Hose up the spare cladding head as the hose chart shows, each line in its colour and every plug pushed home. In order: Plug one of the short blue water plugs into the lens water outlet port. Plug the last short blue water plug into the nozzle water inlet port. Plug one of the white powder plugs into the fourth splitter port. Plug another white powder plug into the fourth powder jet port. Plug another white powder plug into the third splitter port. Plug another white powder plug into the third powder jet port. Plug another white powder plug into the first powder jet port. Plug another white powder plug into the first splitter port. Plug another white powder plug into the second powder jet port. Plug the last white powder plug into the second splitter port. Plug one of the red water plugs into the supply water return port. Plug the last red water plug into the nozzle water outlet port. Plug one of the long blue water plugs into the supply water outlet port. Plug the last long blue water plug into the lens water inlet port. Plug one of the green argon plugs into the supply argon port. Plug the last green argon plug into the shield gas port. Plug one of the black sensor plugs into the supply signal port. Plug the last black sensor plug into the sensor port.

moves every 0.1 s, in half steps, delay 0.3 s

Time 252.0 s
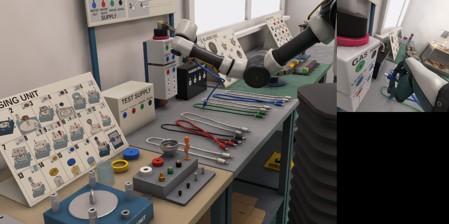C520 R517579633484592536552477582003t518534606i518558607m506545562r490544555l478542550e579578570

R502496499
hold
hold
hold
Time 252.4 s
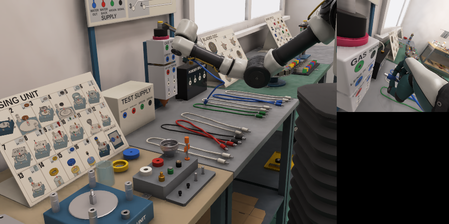C520 R518579632484592536552477582003t518534606i518557607m506546562r490544555l477542551e579578570

hold
R488500511497500495500
R472506523494502492500
R468502524t501511494i502489493r500500501l501500500
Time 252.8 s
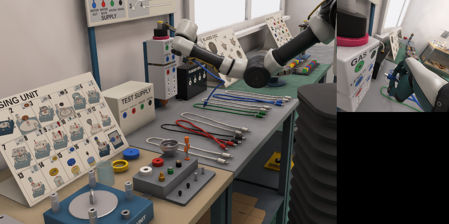C520 R518579633484592536552477582003t518534606i518557607m506546562r490544555l477542551e579578570

R472494516499500498500t502514493i503487492
R481490511t502516491i503485490
R487492506t501512495i502489493r500500499
R492494503t501509496i502490494
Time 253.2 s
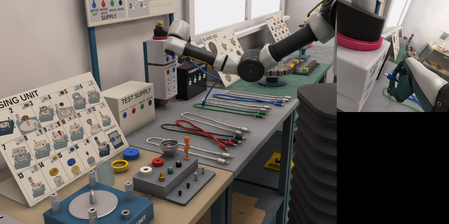C520 R512580637488594533552477582003t518534606i518557607m506546562r490543556l478542551e574572570

R497494502
R498494501
R498494501t501511495i502489493
R497496499t502513493i503487491r500500501
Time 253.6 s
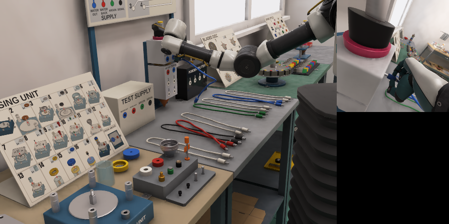C520 R509580639488594533552477582003t518534606i518558607m506546562r490543555l478542550e570568569

R497496499t502516492i503485490
Rt503518490i504483488
Rt503520489i504481487
Rt504521487i504479484
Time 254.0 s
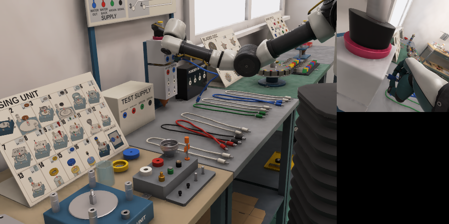C520 R509580639488594533552477582003t517534606i518558607m506546562r490543556l478542550e570567569

R499498498
R501502497
hold
R498498494
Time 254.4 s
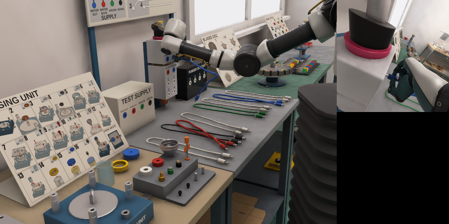C520 R509580639488594533552477582002t517535605i519558607m506546562r490543556l478542551e570567569

R496494493
R497492495
R499488496
R499488498
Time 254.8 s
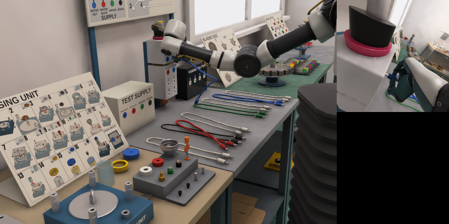C520 R509580639488593533552477582002t518535605i519558607m506546562r490543556l478542551e570568569

R500488500
R503490501
R504492502
R505496504t503519490i504481486r500500499
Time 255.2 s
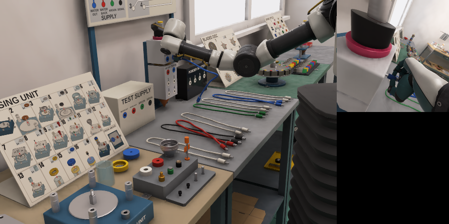C520 R508579639488594533552477582002t517535605i519558607m506546562r490543556l478542551e570567569

R505496504t502514493i503484490m500500499
R505500504t503513494i503486491
R504502502t503516492i503484489m500499500
R504504499t503518490i504482487
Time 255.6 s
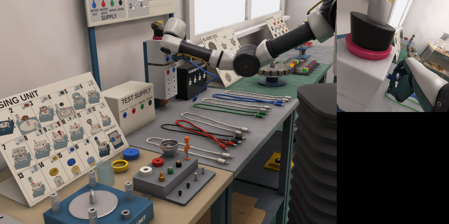C520 R508579639488594533552477583002t517535605i519558607m506546562r490543556l478542551e570567569

R502502499t504520489i505480485m500500501
R499500496t504521488i504479484
hold
R501494497
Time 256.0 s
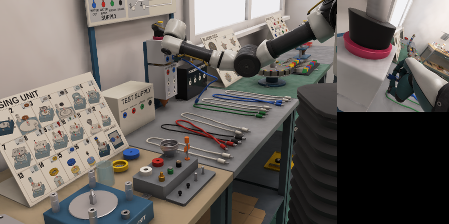C520 R509580640488593533552477583002t517535605i519558607m506545562r490543555l478542550e570568570

R501492497
hold
hold
hold
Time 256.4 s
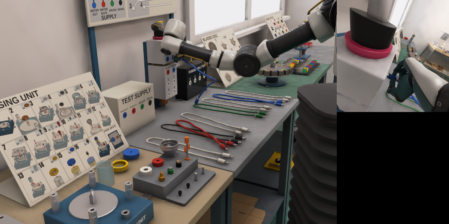C520 R508580639488594533552477582002t518535605i519557607m506545562r490543555l478542550e570567569

R497494499
R496494501
R497496502
hold
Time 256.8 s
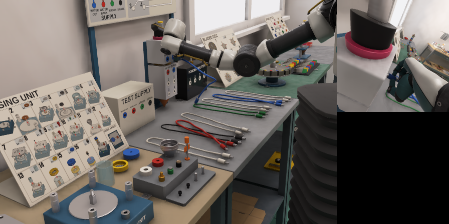C520 R508580639488594533552477582002t518535605i519558607m506545562r490543555l478542550e570567569

hold
hold
R496492501500502500500
R493490500501506502500
